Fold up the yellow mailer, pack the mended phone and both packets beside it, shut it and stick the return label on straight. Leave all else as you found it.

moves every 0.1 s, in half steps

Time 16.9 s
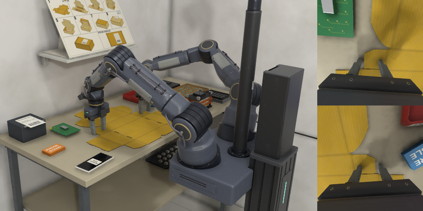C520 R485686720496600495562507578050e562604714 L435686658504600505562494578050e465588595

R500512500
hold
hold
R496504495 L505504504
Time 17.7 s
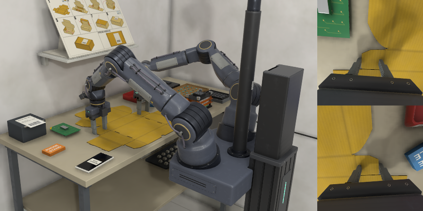C520 R483686719496600496562506578052e559604713 L436686659504600505562494578052e466588597

R496492489 L509492504
R496484489496500505500 L508484506504500498500
R494478488494500505500e506504505 L510480507505500496500
R492472487490500510500 L511474508510500493500
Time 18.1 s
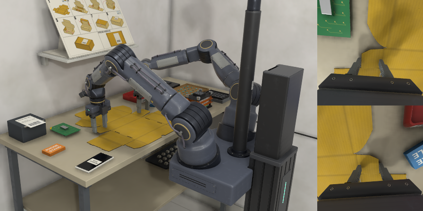C520 R482683718495600494562508578053e560603714 L436683660504600506562493578053e466587596

R491470486485498514500 L512468511517500488500
R489462482480498517500 L516462515522502484500
R485458476476500519500 L520460520524502481500
R479460469474500521500 L525460526526500479500
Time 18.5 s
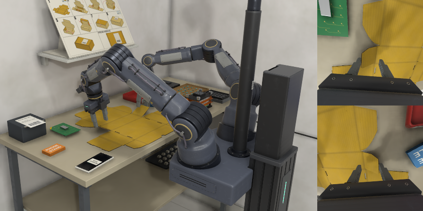C520 R481675716484597481560525576053e566603716 L438675662515597520560475576053e464585589

R477464465474498521500 L529464532527500478500
R482480471481498516500 L524480525519502484500
R490498480 L515498514
hold
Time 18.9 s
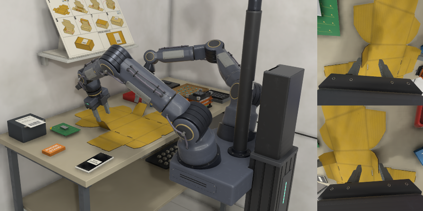C520 R479671714477593473558536573051e569604717 L440670665521593528558464573051e463585585

hold
R509506504491500506500 L494508488508500493500
R522508521487500508500 L482510471510500490500
R529522532490500507500e533534520 L475524464509500492500
